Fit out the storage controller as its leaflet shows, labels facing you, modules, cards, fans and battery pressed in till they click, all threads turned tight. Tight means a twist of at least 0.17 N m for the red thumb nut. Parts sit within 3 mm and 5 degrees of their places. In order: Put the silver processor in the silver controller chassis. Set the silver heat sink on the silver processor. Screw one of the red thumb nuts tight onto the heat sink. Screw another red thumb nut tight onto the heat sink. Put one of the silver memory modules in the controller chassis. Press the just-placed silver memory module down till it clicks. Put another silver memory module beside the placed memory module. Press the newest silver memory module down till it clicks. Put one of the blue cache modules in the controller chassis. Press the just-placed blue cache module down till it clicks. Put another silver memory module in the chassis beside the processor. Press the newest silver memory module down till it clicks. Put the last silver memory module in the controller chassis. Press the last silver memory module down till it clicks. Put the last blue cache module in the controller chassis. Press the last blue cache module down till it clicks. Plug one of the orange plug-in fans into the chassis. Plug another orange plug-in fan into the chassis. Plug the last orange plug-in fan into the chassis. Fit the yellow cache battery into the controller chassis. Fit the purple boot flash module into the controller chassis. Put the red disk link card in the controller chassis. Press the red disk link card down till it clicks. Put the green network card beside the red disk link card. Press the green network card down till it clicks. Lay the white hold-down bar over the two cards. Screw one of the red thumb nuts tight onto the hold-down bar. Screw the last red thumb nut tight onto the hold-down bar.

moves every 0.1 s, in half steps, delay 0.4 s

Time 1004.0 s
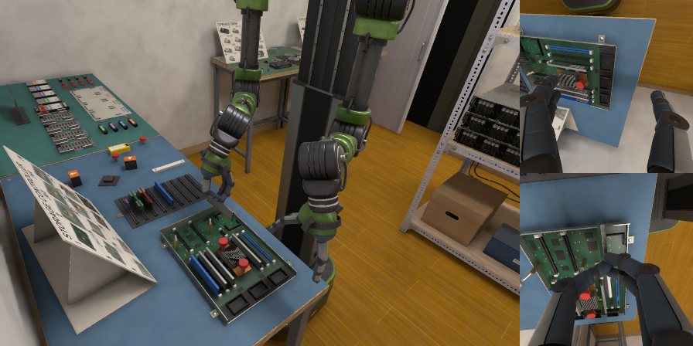C534 R476649433507600498577496564000t500497642i512505645m488506645e491604531 L525638376473596512558526423126t500575645i512426646m488426646e566604457

R553540427
R531552458
R514544485
hold
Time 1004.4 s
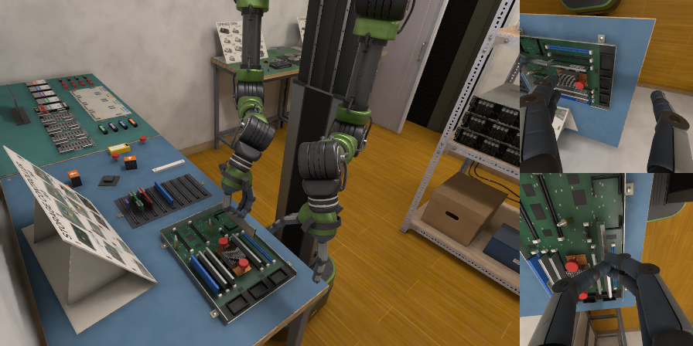C534 R491650416508600496577496564000t500497642i512505645m488506645e494601516 L525638376473596512558526423126t500575645i512426646m488426646e566604457

R502508501
R501502503498500499500
hold
hold
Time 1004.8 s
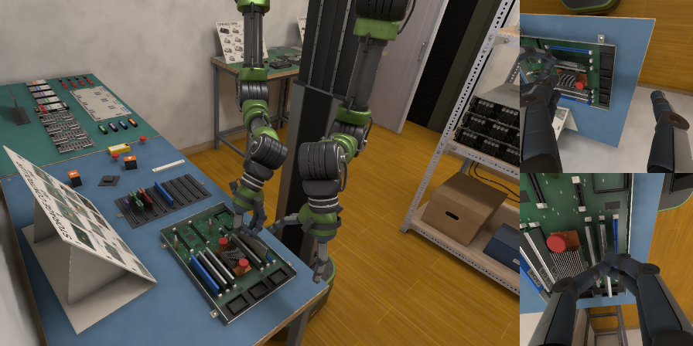C534 R498657407509599495577496564000t500497642i512505645m488506645e496598507 L525638375473596512558526423126t500575645i512426646m488426646e566604457

R499498502502500497500
R497498501504500493500
R497498501509498489500
R496500500511498486500
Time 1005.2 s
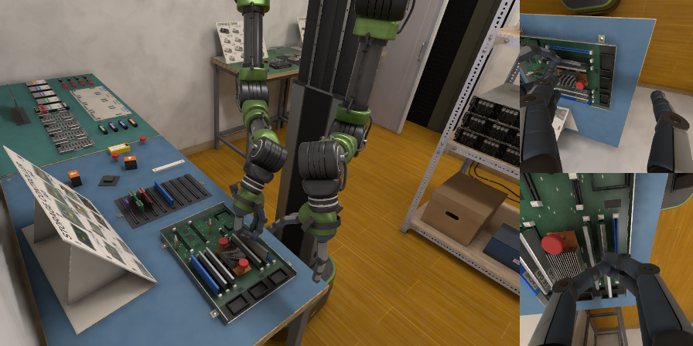C534 R499658407510599494577496564000t500497642i512505645m488506645e496598507 L525638376473596512558526423126t500575645i512426646m488426646e566604457

R496502500512498484500
R497502501512498484500
R497502501510498488500
R499500502506500490500
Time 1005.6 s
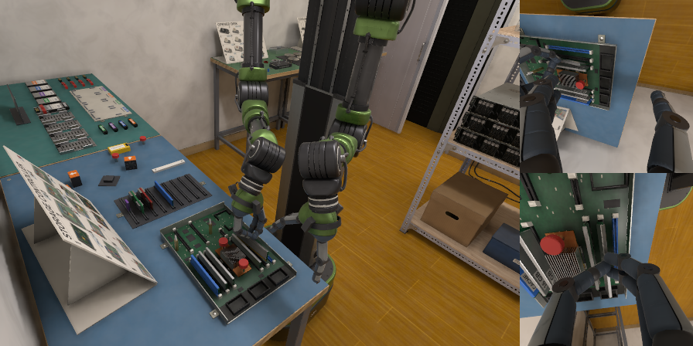C534 R498658407512599497577493564000t500497642i512505645m488506645e496597506 L525638376473596512558526423126t500575645i512426646m488426646e566604457

hold
R501498503502500497500
hold
hold
